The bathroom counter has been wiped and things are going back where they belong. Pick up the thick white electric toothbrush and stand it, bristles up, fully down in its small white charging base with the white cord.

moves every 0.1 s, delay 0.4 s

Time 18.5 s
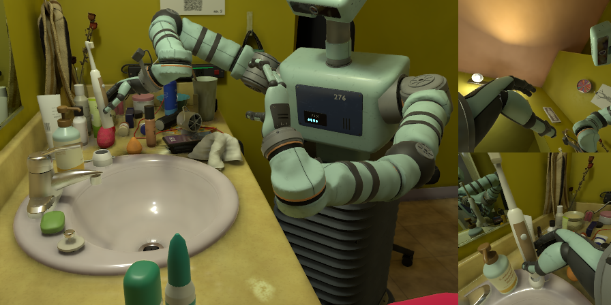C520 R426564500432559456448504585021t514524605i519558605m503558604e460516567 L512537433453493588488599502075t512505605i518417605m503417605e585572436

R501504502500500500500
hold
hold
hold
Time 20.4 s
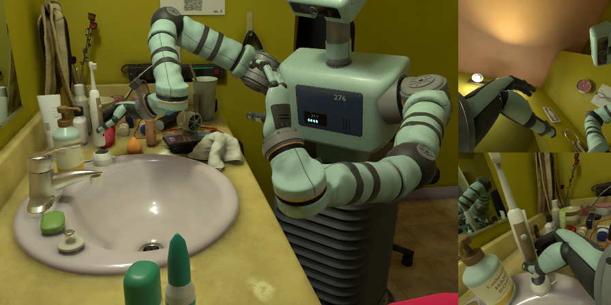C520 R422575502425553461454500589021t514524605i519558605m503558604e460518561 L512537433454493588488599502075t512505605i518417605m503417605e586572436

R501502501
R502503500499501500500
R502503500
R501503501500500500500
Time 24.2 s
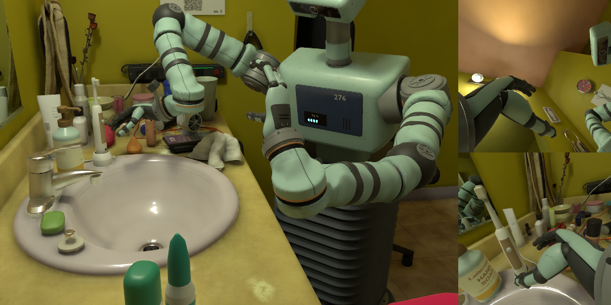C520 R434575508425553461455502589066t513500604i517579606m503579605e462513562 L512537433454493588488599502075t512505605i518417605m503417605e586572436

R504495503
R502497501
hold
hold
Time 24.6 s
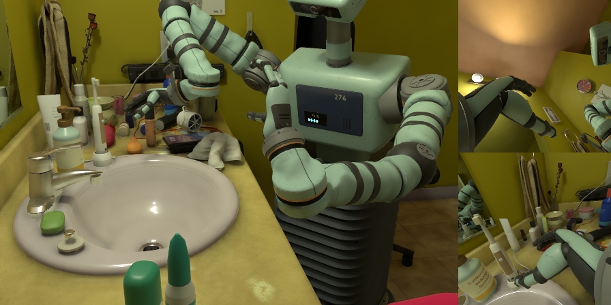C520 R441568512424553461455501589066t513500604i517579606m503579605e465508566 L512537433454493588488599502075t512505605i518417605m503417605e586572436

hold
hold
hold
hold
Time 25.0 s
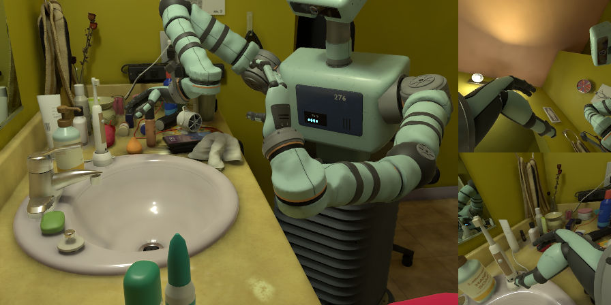C520 R441568512424553461455501589066t513500604i517579606m503579605e465508566 L512537433454493588488599502075t512505605i518417605m503417605e586572436

hold
hold
hold
hold
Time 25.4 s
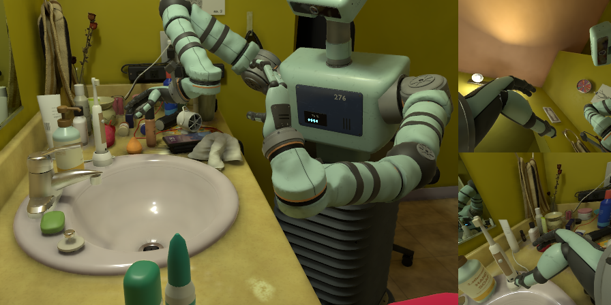C520 R441568512424553461455501589066t513500604i517579606m503579605e465508566 L512537433454493588488599502075t512505605i518417605m503417605e586572436

hold
hold
hold
hold
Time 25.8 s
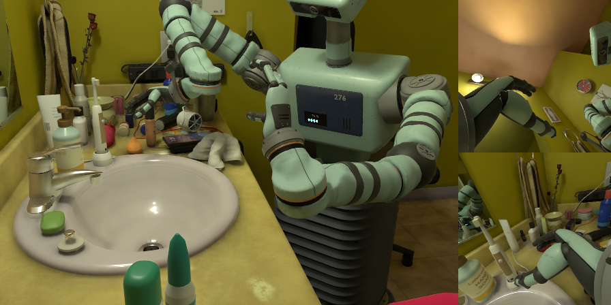C520 R441568512424553461455501589066t513500604i517579606m503579605e465508566 L512537433454493588488599502075t512505605i518417605m503417605e586572436

done
